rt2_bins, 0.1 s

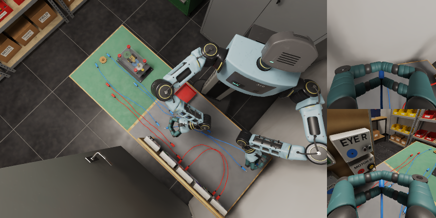R 452 -282 1086, 44 -77 -47, -87 -50 0, 0, tips 19 -4 106, 19 4 107, -19 9 109, -19 -9 109. L 453 275 1088, 44 76 -47, 87 -50 0, 0, tips 19 4 107, 19 -5 107, -19 -9 109, -19 9 109. Base. Camera 514 -284 2213, -14 -6 -99, -39 92 0

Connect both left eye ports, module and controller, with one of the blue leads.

0 128 129 128 128 128 128 255 128 128 128 128 128 128 128 128 128 128 128 128 128 129 128 128 128 128 255 128 128 128 128 128 128 128 128 128 128 128 128 128 128 128
